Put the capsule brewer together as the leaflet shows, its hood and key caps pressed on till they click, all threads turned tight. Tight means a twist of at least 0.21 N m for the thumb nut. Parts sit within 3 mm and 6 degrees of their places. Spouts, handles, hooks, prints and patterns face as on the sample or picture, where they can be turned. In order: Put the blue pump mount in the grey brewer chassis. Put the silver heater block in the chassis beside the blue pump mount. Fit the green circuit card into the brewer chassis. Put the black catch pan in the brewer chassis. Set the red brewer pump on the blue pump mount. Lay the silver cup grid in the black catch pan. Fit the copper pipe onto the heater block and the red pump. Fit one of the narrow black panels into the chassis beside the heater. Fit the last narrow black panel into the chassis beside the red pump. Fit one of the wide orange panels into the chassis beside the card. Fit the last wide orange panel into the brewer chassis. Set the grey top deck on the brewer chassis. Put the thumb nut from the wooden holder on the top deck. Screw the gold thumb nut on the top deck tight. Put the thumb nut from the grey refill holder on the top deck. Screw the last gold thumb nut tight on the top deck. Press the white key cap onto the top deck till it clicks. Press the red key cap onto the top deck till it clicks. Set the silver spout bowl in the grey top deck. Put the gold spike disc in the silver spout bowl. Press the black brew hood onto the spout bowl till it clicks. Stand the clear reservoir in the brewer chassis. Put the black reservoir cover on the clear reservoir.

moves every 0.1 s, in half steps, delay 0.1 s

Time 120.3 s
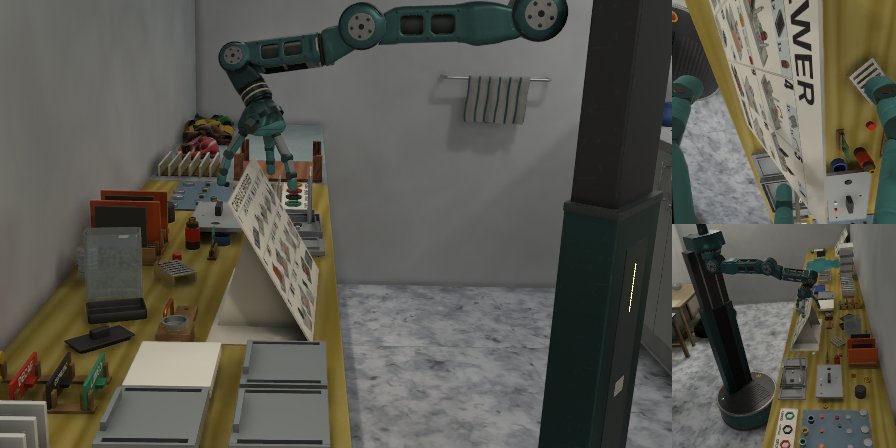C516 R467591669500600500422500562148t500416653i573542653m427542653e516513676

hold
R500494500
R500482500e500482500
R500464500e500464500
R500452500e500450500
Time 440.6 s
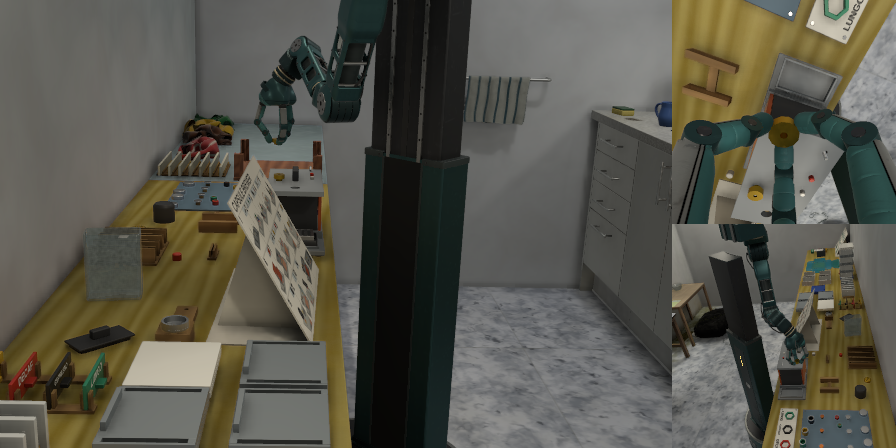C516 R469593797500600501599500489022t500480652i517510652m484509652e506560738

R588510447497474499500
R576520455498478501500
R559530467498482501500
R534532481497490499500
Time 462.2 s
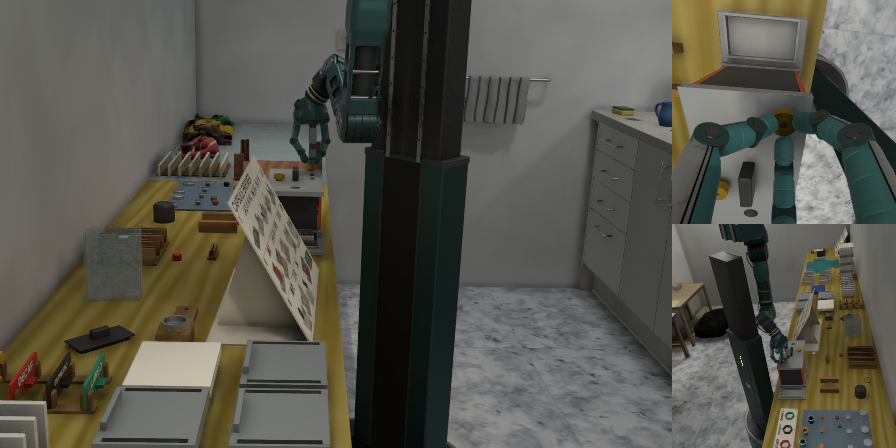C516 R489603784501600500596499472016t500484653i516509654m487508653e517568718

R498512501501480502500i498499499
R500514500500566500500i498499499
R500514500499608498500
R500512500499618498500i498499499
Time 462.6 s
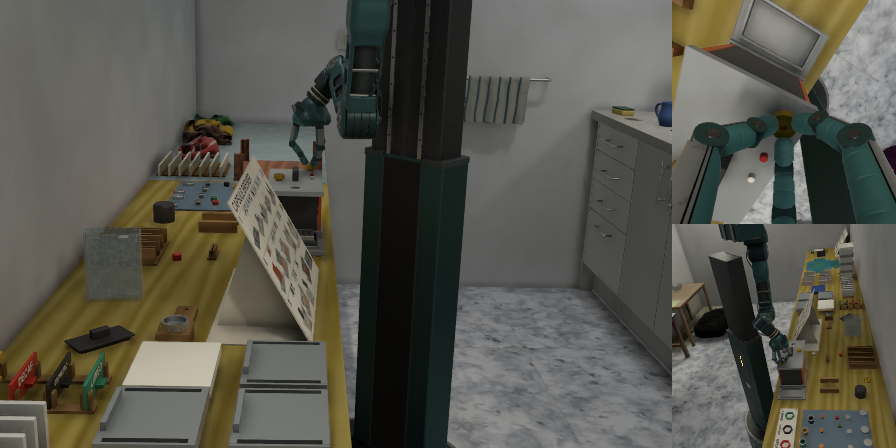C516 R489604784500600500600500491015t500485652i515508653m487508652e517567721

R500510500500618500500i498499499
R500506500502604499500i497498499
R500498500502524499500
R500494500502438499500
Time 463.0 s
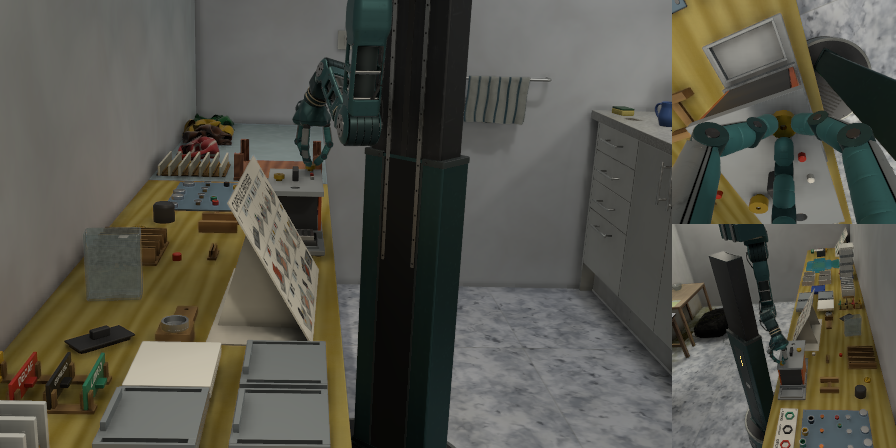C516 R489604784500600499562499421015t500485652i514508653m487508652e518569711

R501494502502396499500
R499496504501386502500
R499504504501384502500i501500500
R499512503501400502500
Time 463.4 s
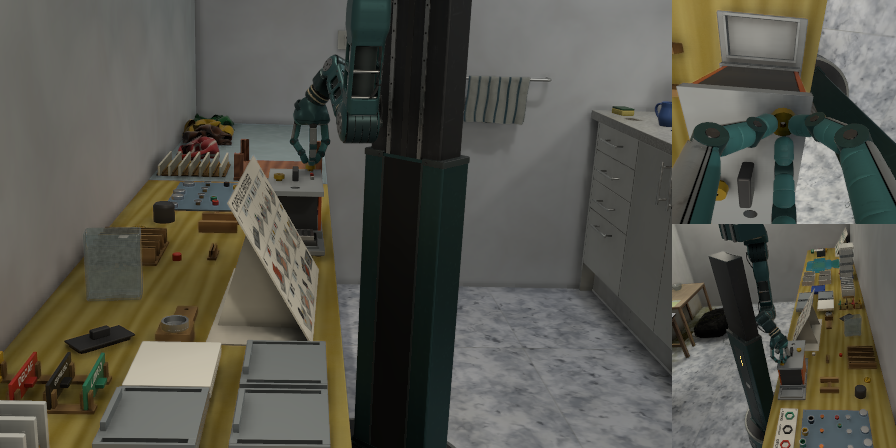C516 R489603784501600500596499472013t500484653i512507652m487507653e517568718

R500512500500480500500
R500514500499566498500i502501502
R499514498499608498500i503502502
R499514498500618500500t500501500
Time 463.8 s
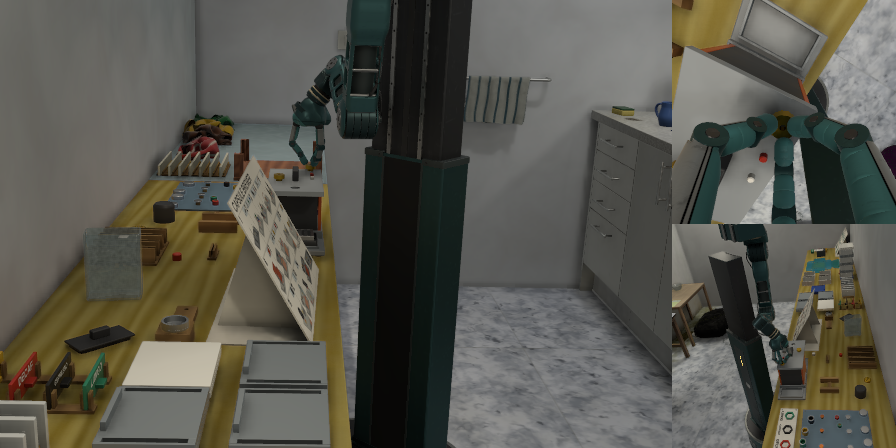C516 R489604784500600500600500490013t500484653i511506651m486508652e517567721

R499510498500618500500i504502503
R500508500500610500500i504503503
R498506501503572501500i505503503
hold
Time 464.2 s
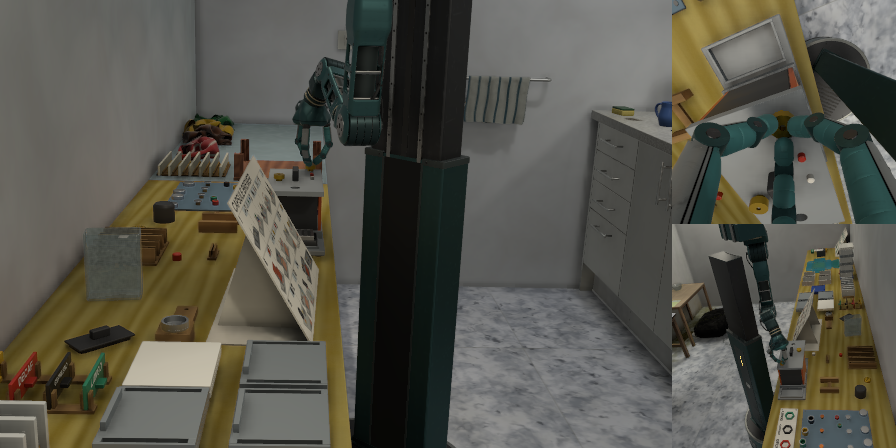C516 R490604784500600499560499420013t500485653i511506651m486508653e517569712

Ri506503503
R500508500500502500500
R500506500500494500500
R500500500500454500500i506504504
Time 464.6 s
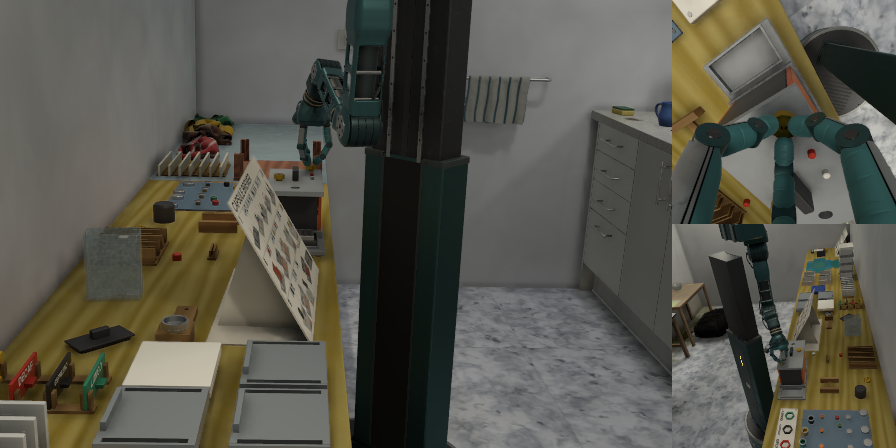C516 R489604784500600500551500414013t500485653i512507651m486508653e517569710

R502494499500412500500m501499499
R501494502500390500500
R501498504501386502500i502501501m499500500
R501506504501386502500i497498498
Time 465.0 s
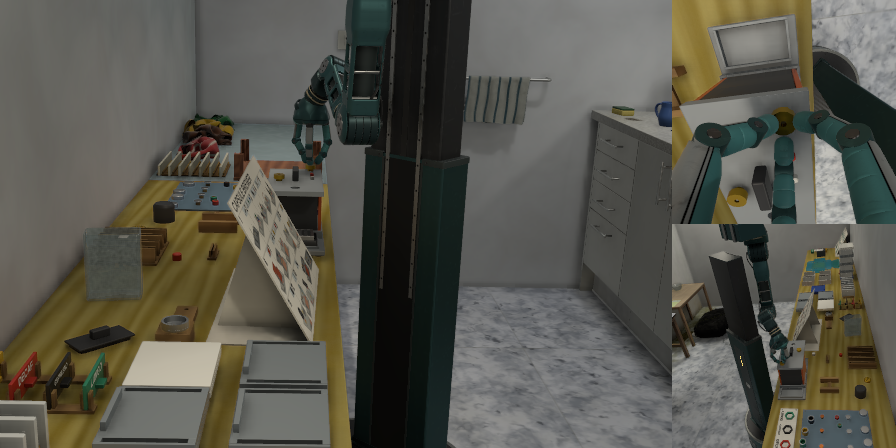C516 R489603784501600500588499452016t500485653i517510655m488507652e517569715

R501512502501400502500
R498512501500480500500i497498498
R500512500499566498500t500499500
R499512498499608498500m501499500
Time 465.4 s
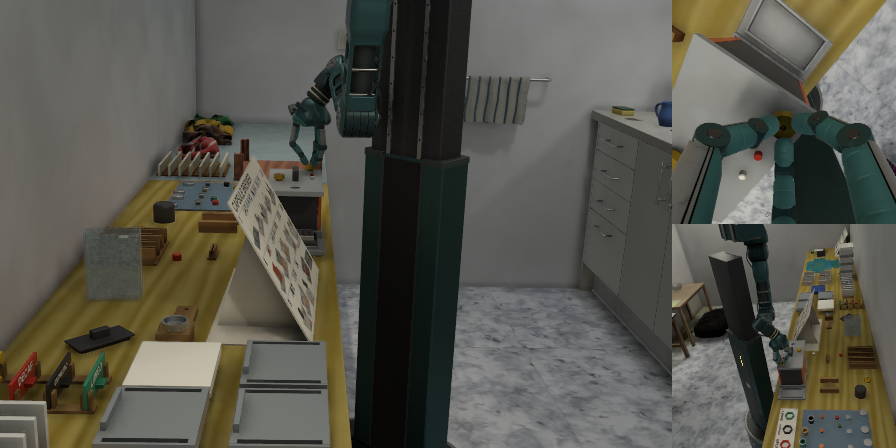C516 R489604784500600500600500508015t500486652i515508653m486508652e517567724

R499512498500616500500
R500510500500618500500t500498501i499499499
R500504500502604499500
R498498501502524499500i498499499
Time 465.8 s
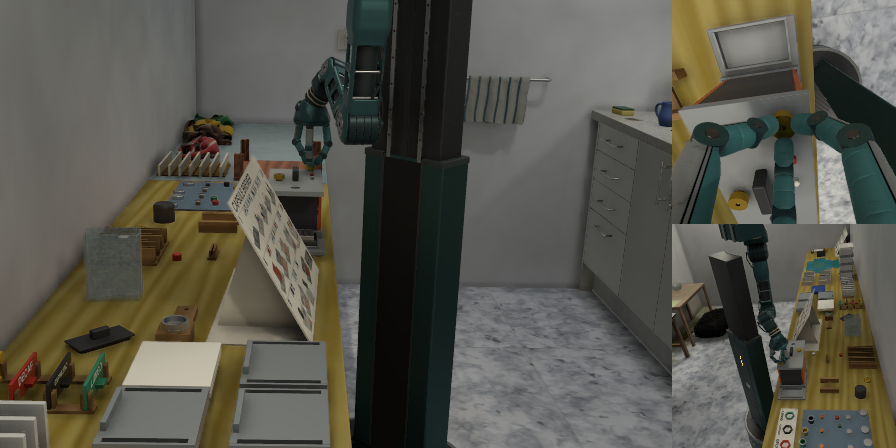C516 R489604784500600499575499433014t500485652i514508653m486508652e518569713

R498492501502438499500m501500501
R501492502502396499500
R501496504501386502500
R501506502501384502500t500501500i500500501
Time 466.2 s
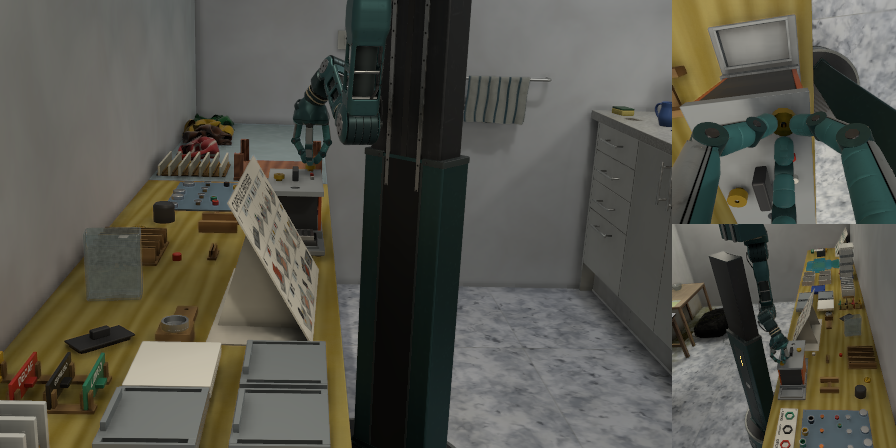C516 R489603784501600500588499452014t500484653i513507652m487508653e517569715

R499512503501400502500
R498512501500480500500
R497514499499566498500i502501501m500500499
R499514498499608498500
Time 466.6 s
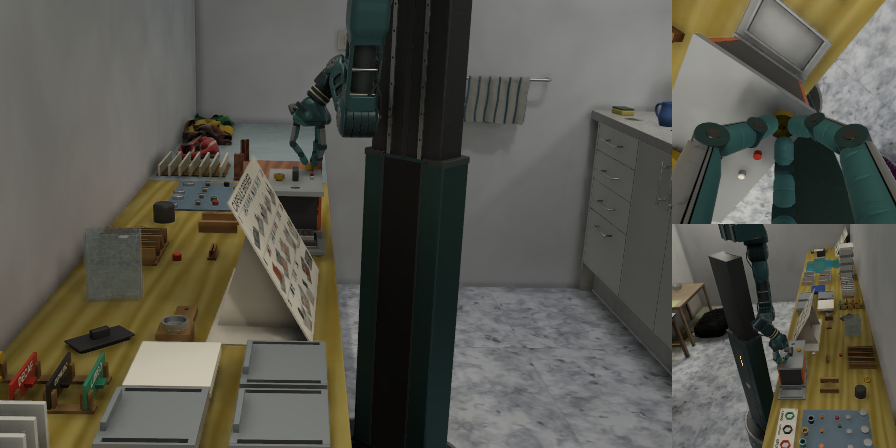C516 R490604784500600501600500508013t500485653i511506652m486508653e517567724

R499514498500618500500i503502502
R499510498500618500500i504502502
R497506499501602502500
R497500499501524502500
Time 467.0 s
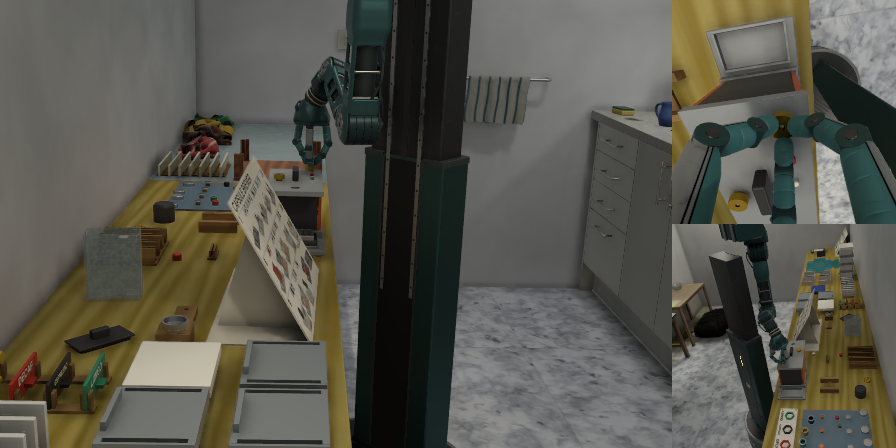C516 R490604784501600500574499433013t500485652i511507651m486508653e517569713

R498494501500440500500t500499500i504503502
R501494502500396500500i504502502
R501496502501386502500i502501501
R501504502501384502500i499499500
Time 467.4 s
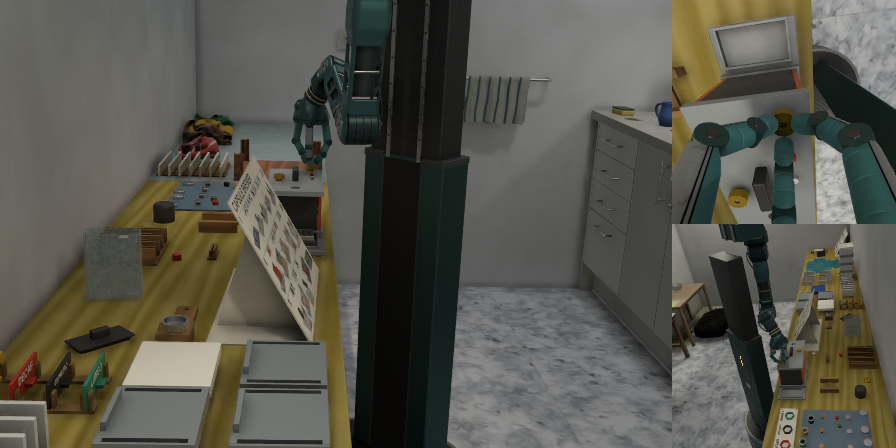C516 R489603784501600499588499452016t500485652i515509653m487508652e517569715

R499512503501400502500i498499499
R499512503500480500500
R500512500500566500500
R500512500500608500500i499499500
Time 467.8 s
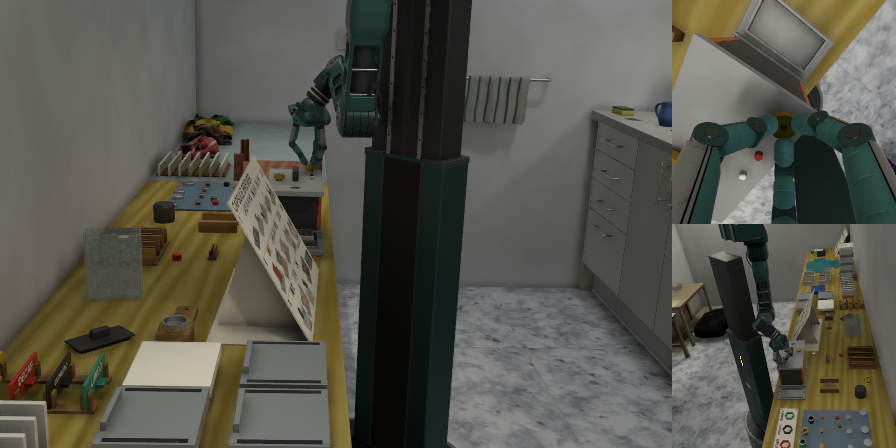C516 R489604784500600500600500508015t500485652i514508653m486508652e517567724

R500512500500616500500
R500508500499618498500i498499500
R500504500502604499500t500500501m501499501
R500498500502524499500
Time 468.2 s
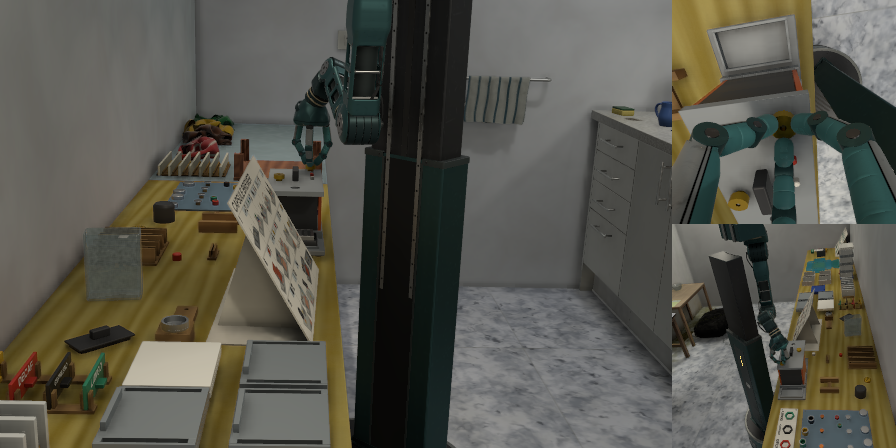C516 R489604784500600499574499433015t500485652i514508653m486508652e517569713

R500492500502438499500i498499499
R501494502500396500500
R501498502501386502500
R499504503501384502500i501500500
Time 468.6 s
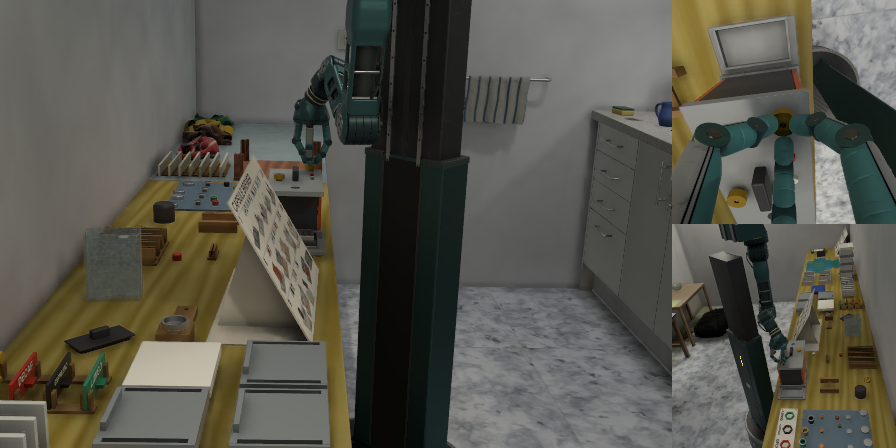C516 R489603784501600499588499452013t500485653i512507652m487507653e517569715

R499510503501400502500
R499512503500480500500
R500514500500566500500i502501501m500500499
R499514498500608500500i502501502
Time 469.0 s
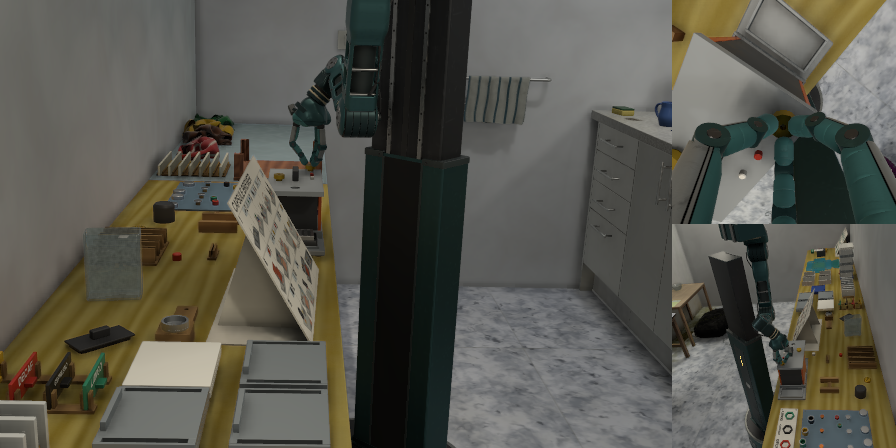C516 R489604784500600500600500508013t500485653i512507651m486508653e517567724

R499514498500618500500t500500499i503502502
R499510498499618498500
R500506500500604500500i503502503
R500500500500524500500i504502503
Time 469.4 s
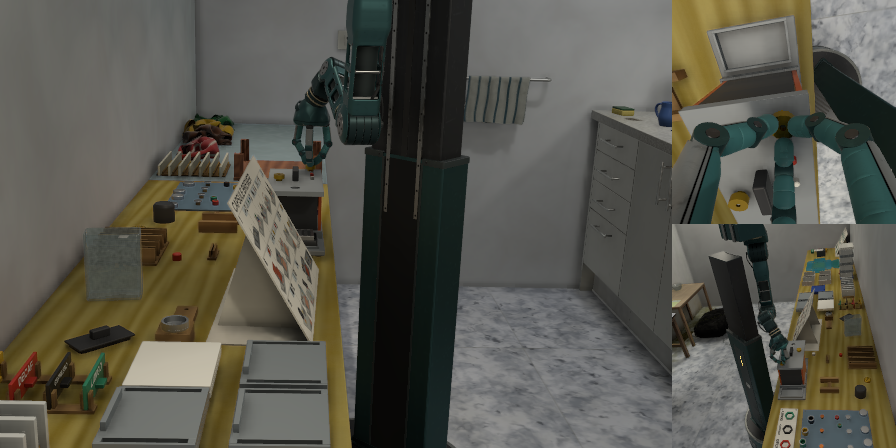C516 R489604784500600500574499433013t500485652i511507651m486508652e517569713

R500494500500438500500
R500494500500396500500t500500501i504503503
R501498502503386501500
R501504504501384502500i499500499
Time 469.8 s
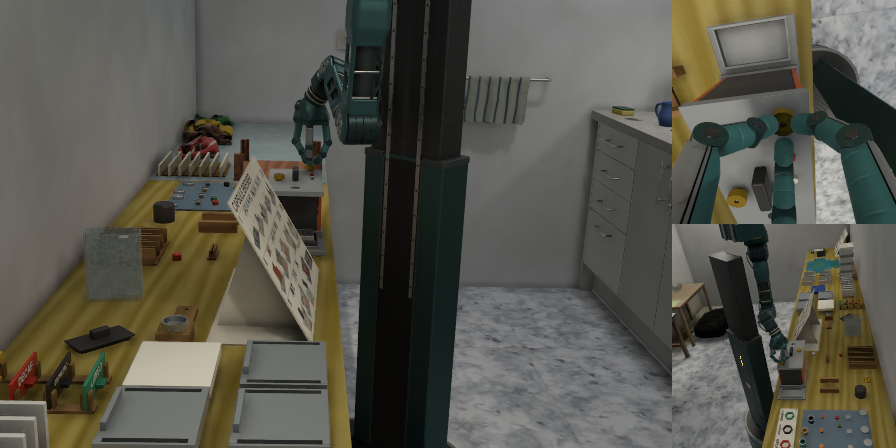C516 R489603784501600499588499452015t500485652i515508654m486508652e517569716

R499512503501400502500
R498512501501480502500i498499498
R499512498500566500500
R501514497499608498500
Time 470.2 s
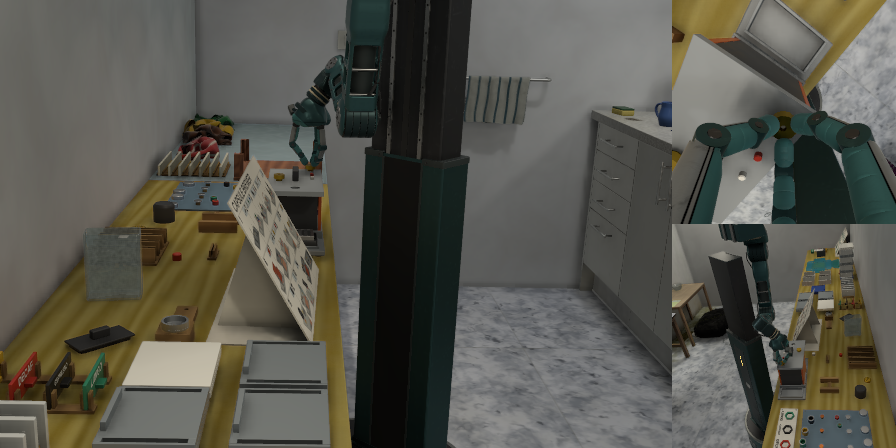C516 R489604784500600500600500508015t500486652i514508653m486508652e517567723

R501512497499618498500t500498500
R499510498500620500500t500498501m502499501
R500506500500610500500t500498501
R500504500502570499500
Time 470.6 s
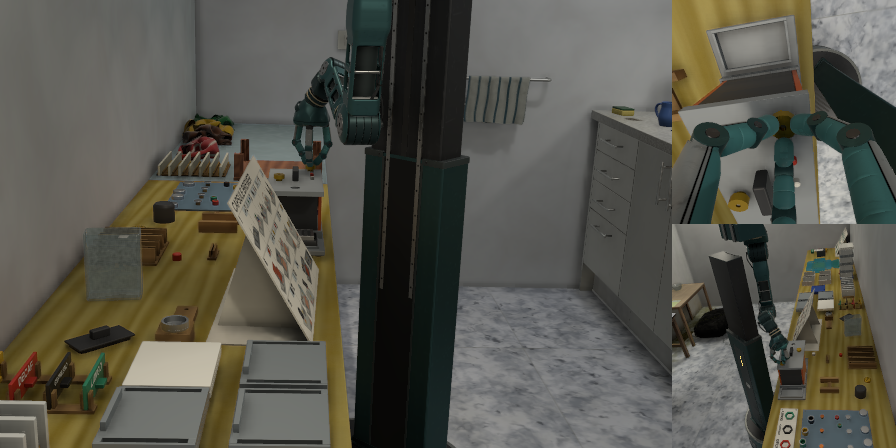C516 R489604784500600500574500433014t500486652i514508652m486508652e518569713

R499506503502528499500t500498501
hold
hold
R501500502502454499500
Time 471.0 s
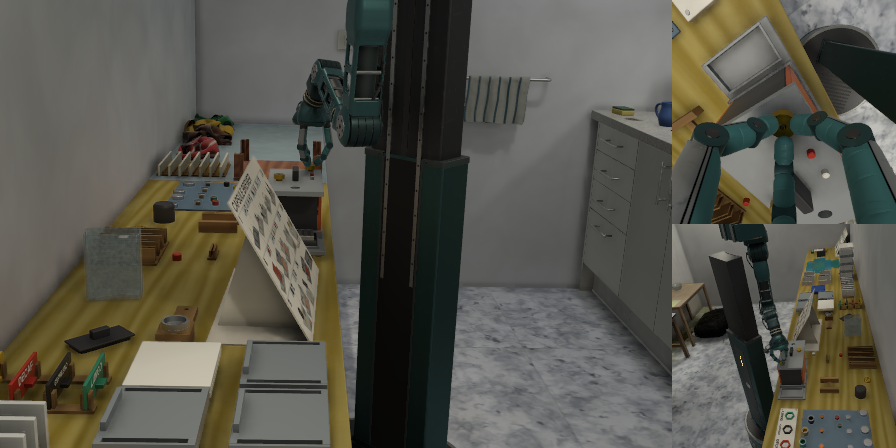C516 R489604784500600499551500414014t500485652i514508652m487507653e517569710

R501494502502408499500
R499492503500388500500m499500500
R499496503500384500500
R501504502501384502500t500501500
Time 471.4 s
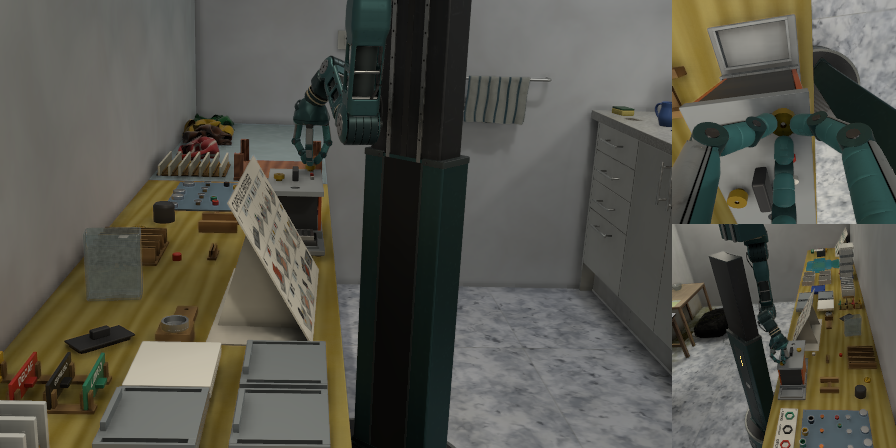C516 R489603784501600499588499452014t500483653i513508652m488507653e517569715

R501512502501400502500
R501512502501480502500
R501512502500566500500
R500512500499608498500
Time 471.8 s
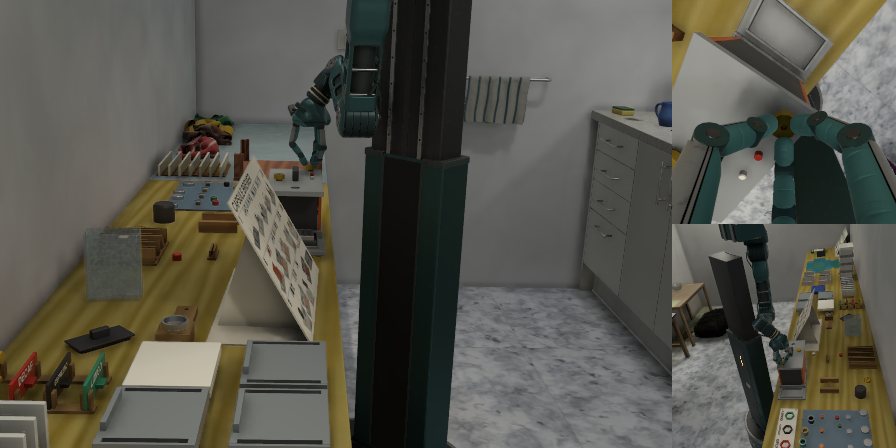C516 R489604784500600500600500508015t500484653i514508652m487508652e517567724

R500512500499618498500i500500501
R500510500500620500500
R500504500502602499500t500501500
R500498500502524499500t500501499
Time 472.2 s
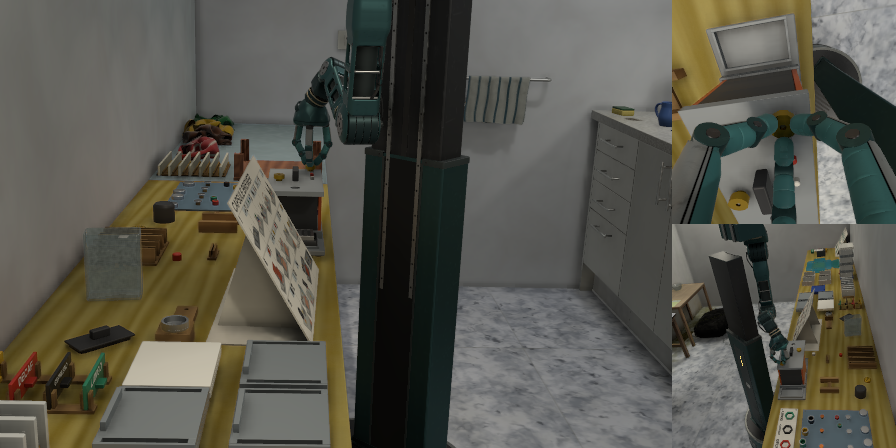C516 R489604784500600499574499433014t500484653i513508652m487508652e518569713

R500494500502438499500
R501492502502396499500
R501496502503386501500
R501506502501384502500t500499501
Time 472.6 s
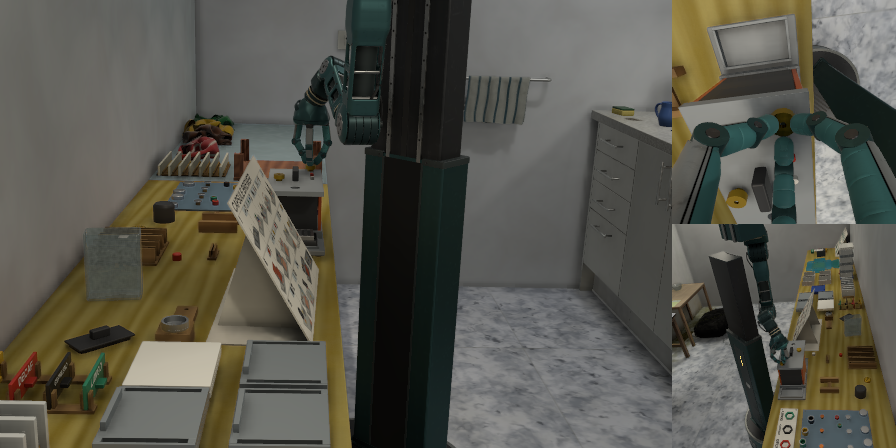C516 R489603784501600499588499452014t500485652i514508653m487508653e517569715

R499512503501400502500
R499512503500480500500
R498512501500566500500
R500514500499608498500i501500500
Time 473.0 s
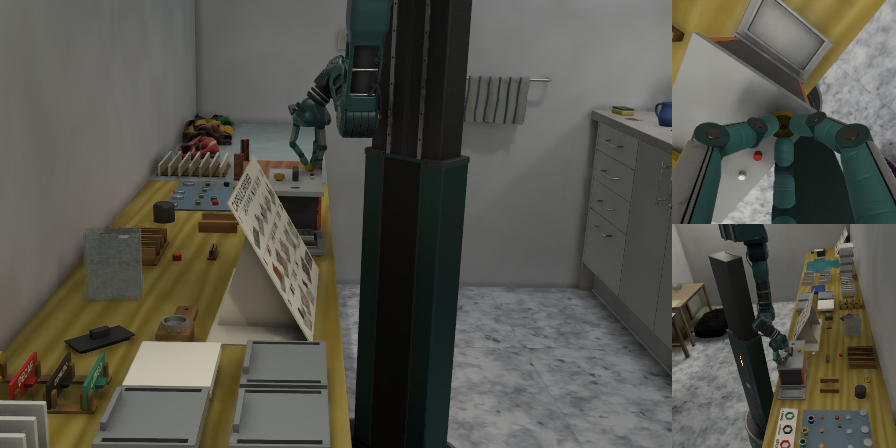C516 R489604784500600500600500508014t500485652i513507652m486508653e517567723

R500512500500618500500
R500510500500620500500
R498506501500602500500
R498498501500522500500
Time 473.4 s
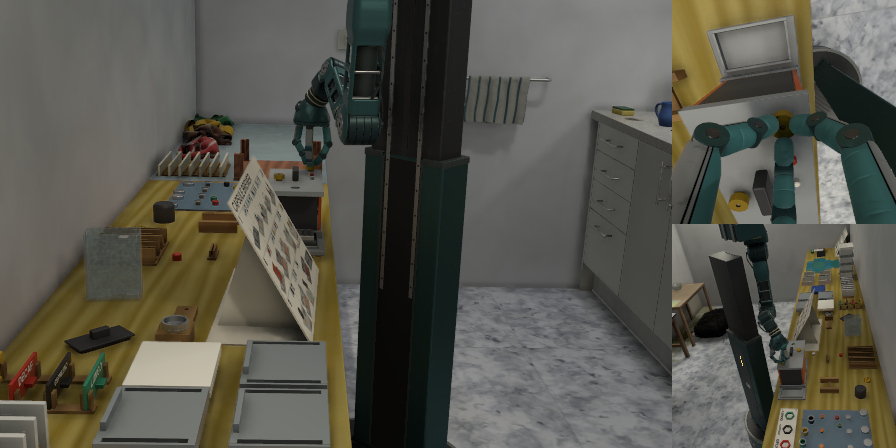C516 R489604784500600500574500433014t500485652i513507652m486508653e518569713

R500494500500438500500
R501492502502396499500
R501496502503386501500
R501504502501384502500
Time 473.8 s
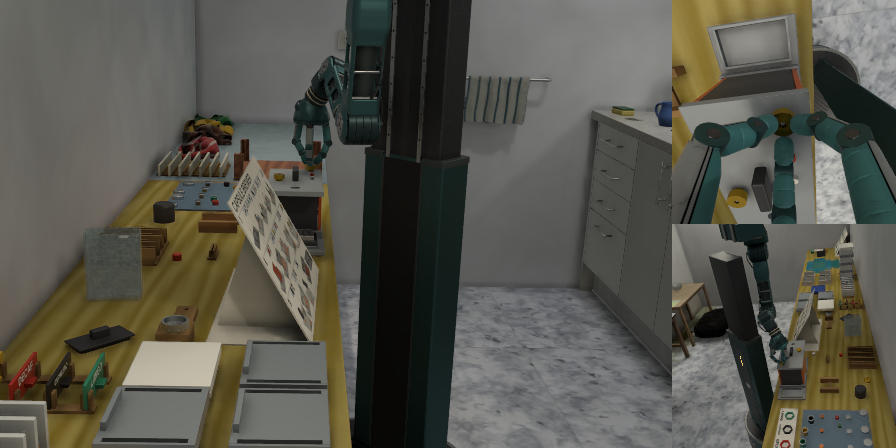C516 R489603784501600499588499452014t500485653i513508652m487508653e517569715

R499512503500400500500
R499512503500480500500
R498514501500566500500
R499514498500608500500i502501502
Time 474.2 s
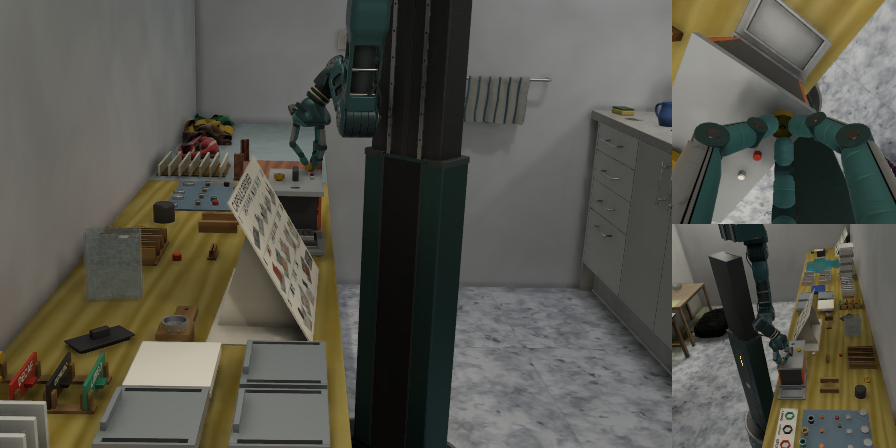C516 R490604784500600500600500508013t500485652i512507651m486508653e517567724

R499514498500618500500
R497510499498618501500i503502502
R497506499500604500500i503502503
R498500501500524500500
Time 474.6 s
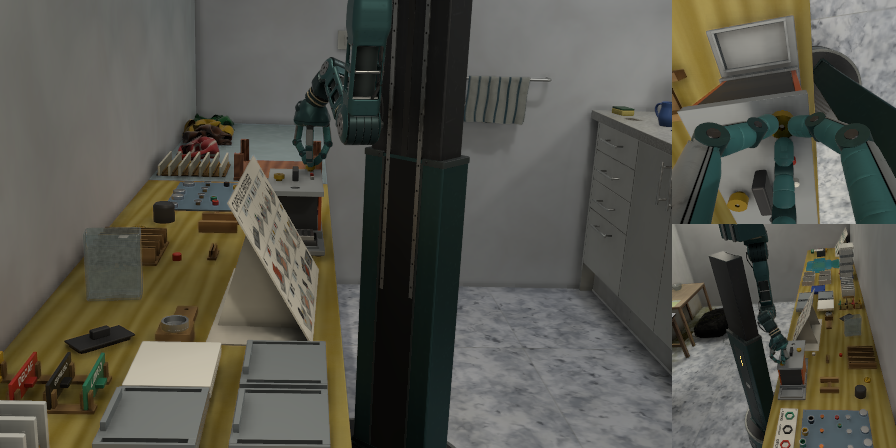C516 R490604784500600500574500433013t500485652i512507651m486508653e518569713

R498494501500438500500t500499500i504502503m501499499
R501494502502396499500
R501498502503386501500i502501501
R501506502501384502500i499499499
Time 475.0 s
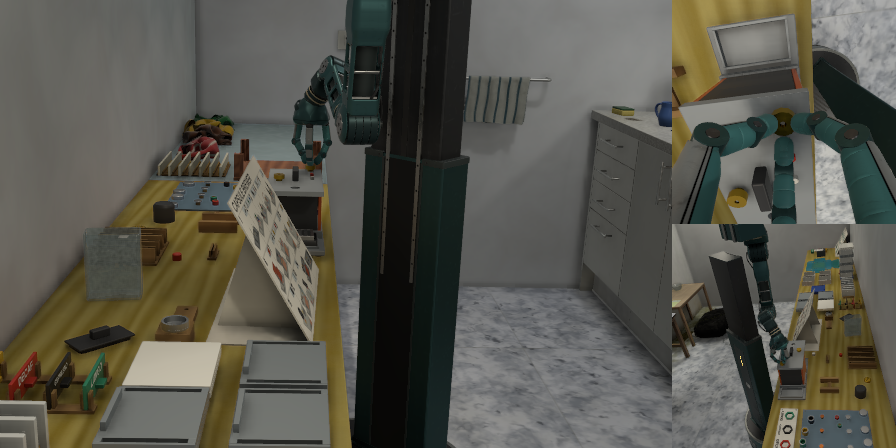C516 R489603784501600499588499452015t500484652i515508654m487507652e517569715

R499512503501400502500m499500501
R499512503501480502500
R500512500498566501500i499499499
R499514498499608498500
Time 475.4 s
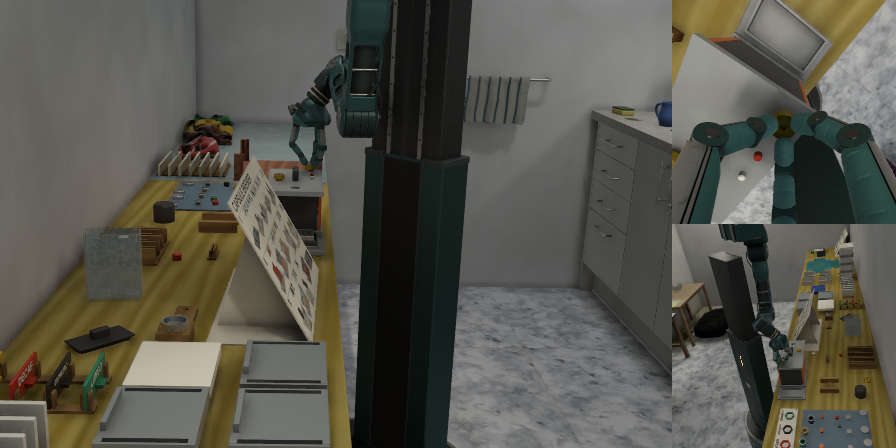C516 R489604784500600501600500508015t500485652i514508653m486508652e517567723

R497512499499618498500
R498510501500618500500t500500501
R498506501502602499500t500501501
R498498501502524499500
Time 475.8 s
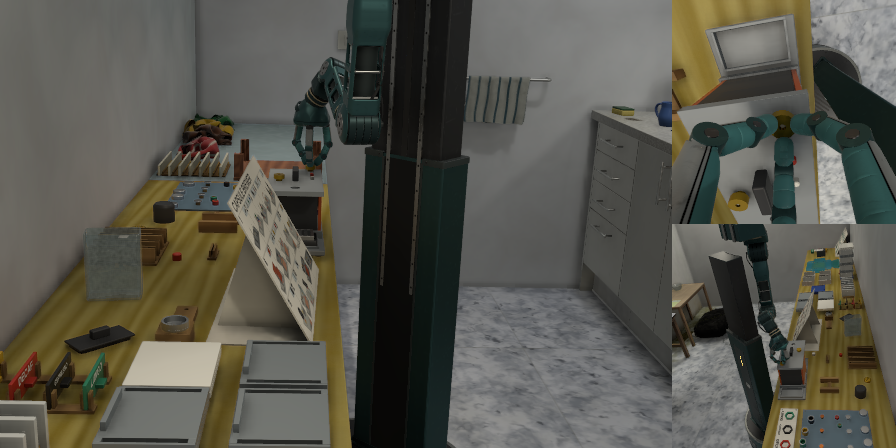C516 R490604784500600499574499433015t500484652i514508652m487508652e518569713

R498494501502438499500
R501494502502396499500
R501496502501386502500
R501504502501384502500
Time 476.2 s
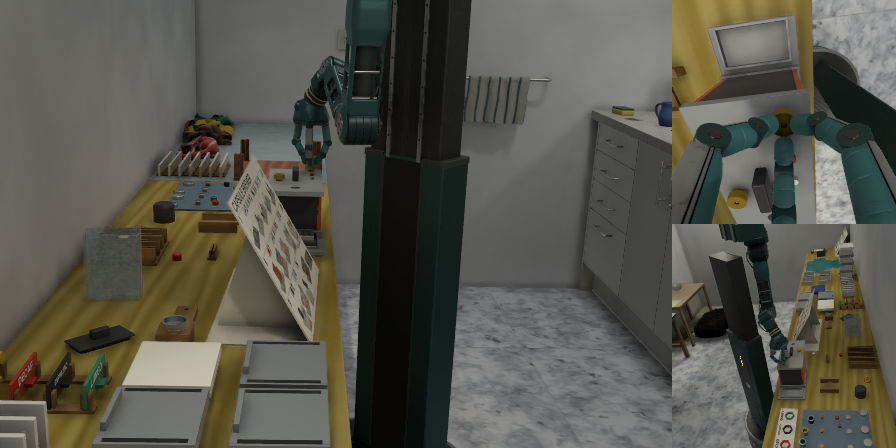C516 R489604784501600500588499452014t500485653i513508652m487508653e517569715

R501512502501400502500t500499499
R499512503500480500500
R500514500499566498500t500499500
R500514500500608500500
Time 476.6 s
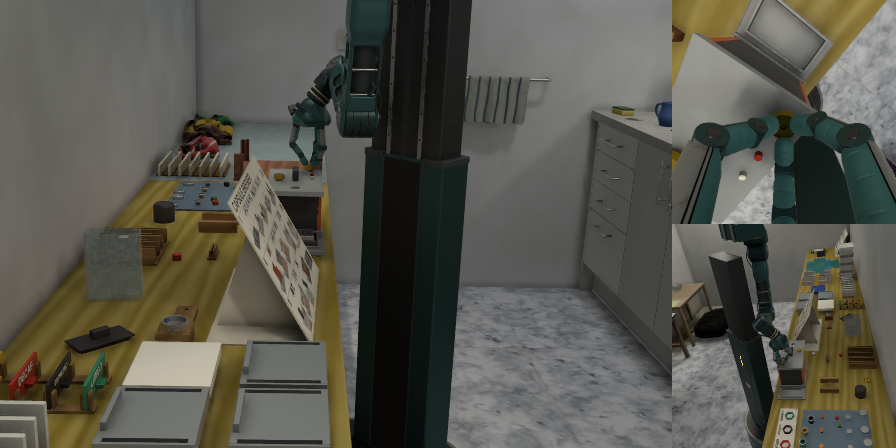C516 R489604784500600500600500508014t500485652i513508652m486508652e517567723

R500512500500618500500t500499501
R500510500500620500500
R498506501502610499500i500500501
R498506501502570499500
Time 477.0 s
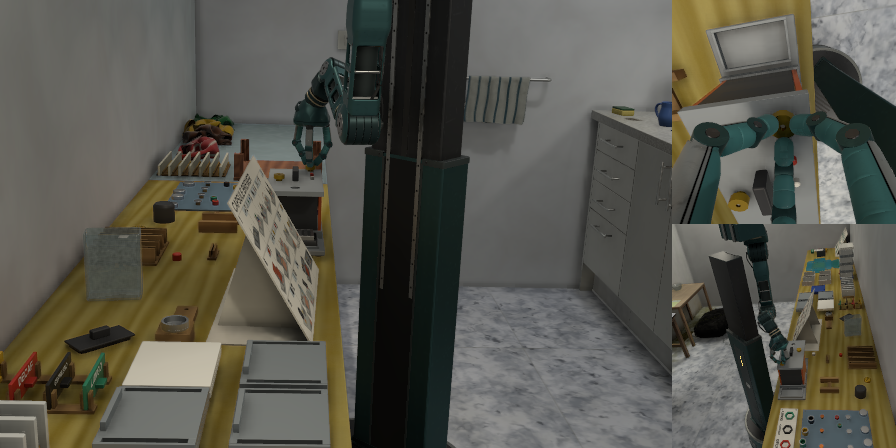C516 R489604784500600499574500433014t500485652i513508652m486508652e518569713

R499506503502528499500
Rm501499500
hold
R499504503502494499500t500498501
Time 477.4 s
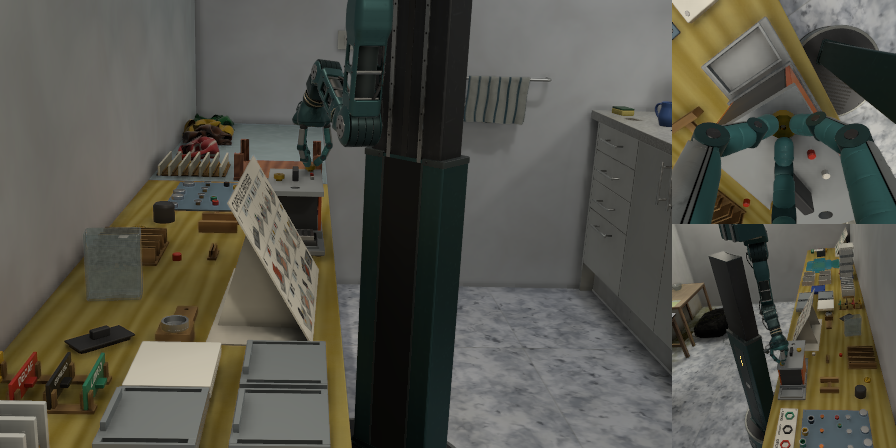C516 R489604784500600500550500414014t500485652i513508653m486508653e517569710

R500500500500454500500
R501494502500412500500
R501494502501390502500
R501496502501384502500
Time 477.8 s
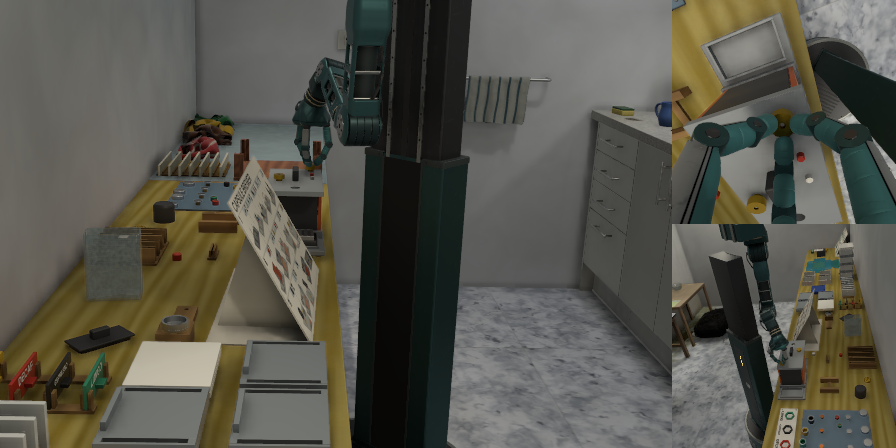C516 R489604784501600499576499435014t500484653i513508653m487507653e518569713

R499504503501384502500t500501500m499500500
R499512503501400502500i500500499
R499512503500480500500t500501499
R500514500500566500500
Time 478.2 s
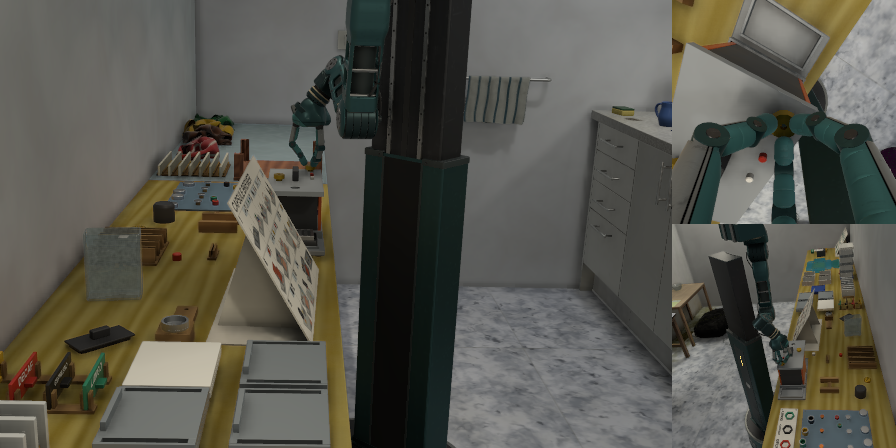C516 R489604784500600500599500510014t500484653i513507653m487508652e517567724

R500514500500608500500
R499512498500618500500
R500508500499620498500t500501500i501500501
R500504500500602500500
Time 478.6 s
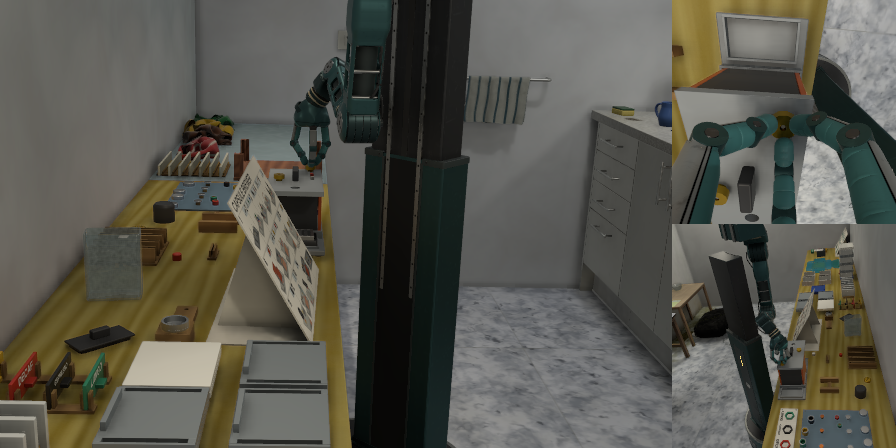C516 R489604784500600500587500450014t500484652i513508652m487508652e517569715

R500498500502524499500
R500492500502438499500m500500501
R501492502502396499500
R501496502503386501500
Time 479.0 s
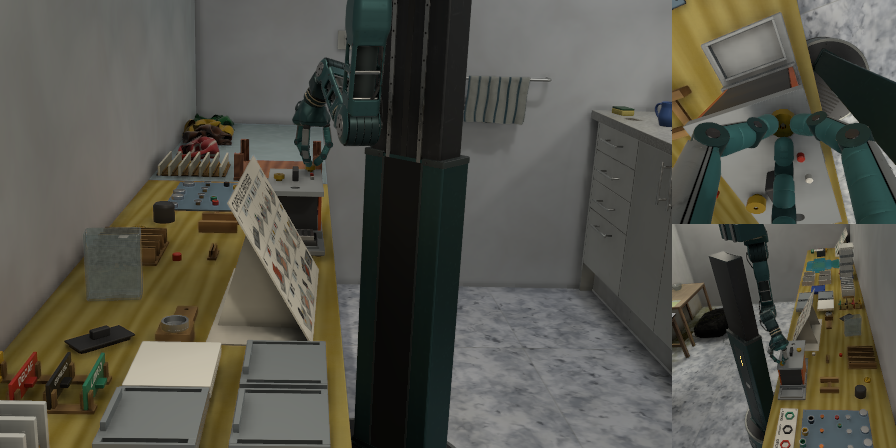C516 R489604784501600499576499435014t500485652i514508653m486508653e518569713

R499506503501384502500
R499512503501400502500m500500499
R499512503500480500500
R501514502500566500500t500499500
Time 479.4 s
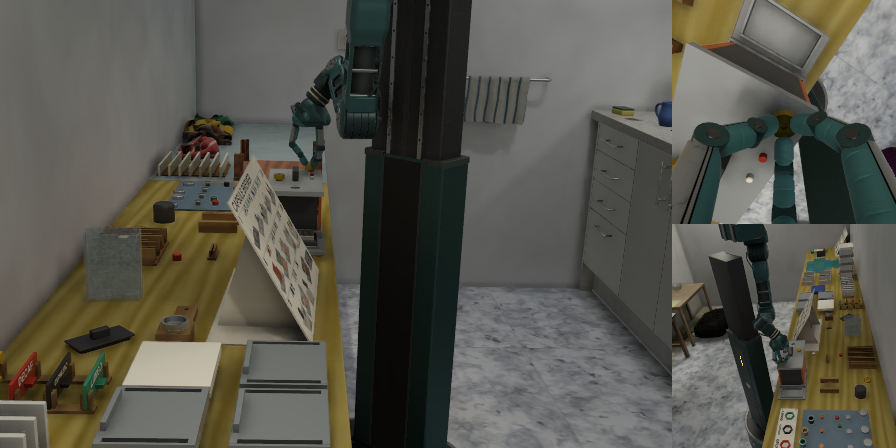C516 R489604784500600500599500510014t500485652i514508653m486508653e517567724

R500514500500608500500
R499512498500618500500t500499501m502499500
R499510498499620498500
R500504500500602500500
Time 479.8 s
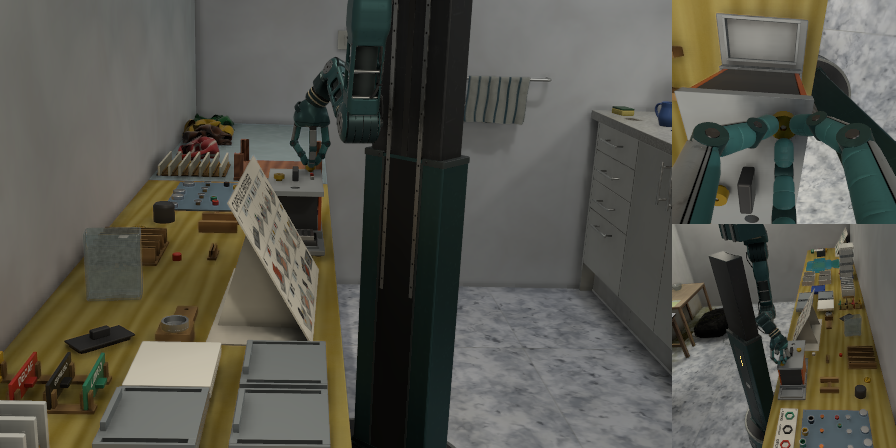C516 R489604784500600500587500450014t500485652i513508652m486508652e517569715

R500498500500524500500t500498501m502499500
R500494500500438500500m502499500
R501494502502396499500
R501496502503386501500t500501500m499500500
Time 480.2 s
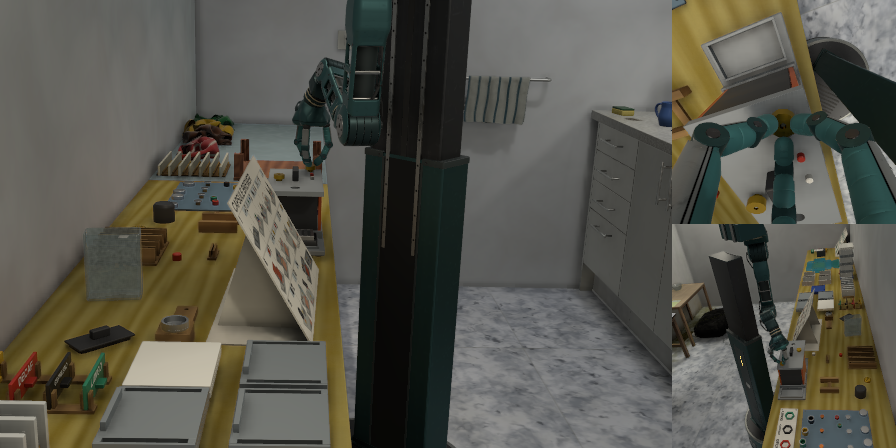C516 R489604784501600499576499435014t500484653i514508653m487507652e518569713

R501504502501384502500t500501500
R499512503501400502500
R499512503500480500500
R500514500497566499500t500499500
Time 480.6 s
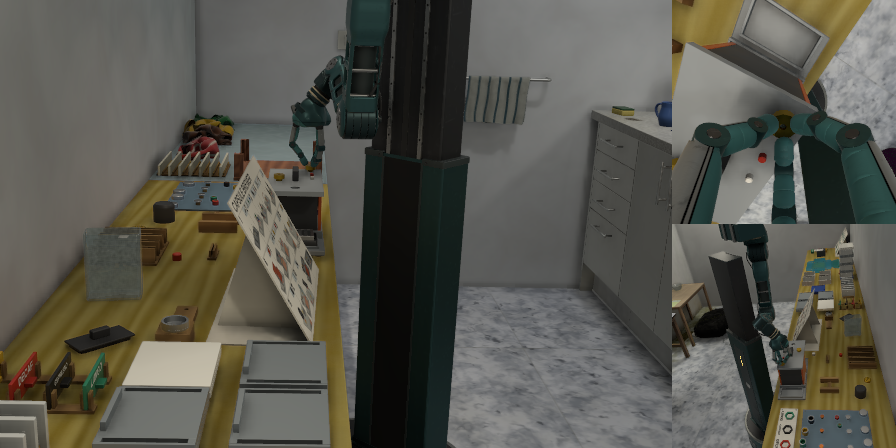C516 R489604784500600501599500511014t500486652i514508653m486508652e517567724

R502514499499608498500m501499500
R501512497500618500500
R499510498500618500500
R500506500500602500500t500499501
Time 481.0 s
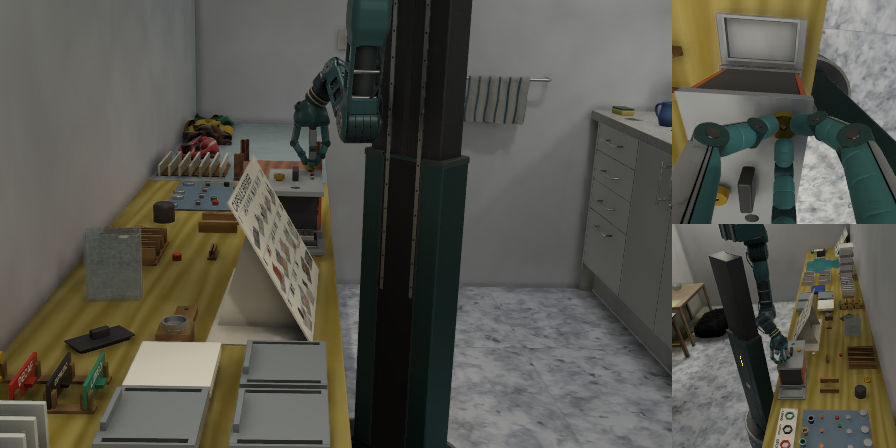C516 R489604784500600500587500450014t500485652i513508652m486508652e517569715

R500498500502524499500t500498501
R500494500502440499500m501499500
R501494502500396500500
R501496502501386502500t500501500
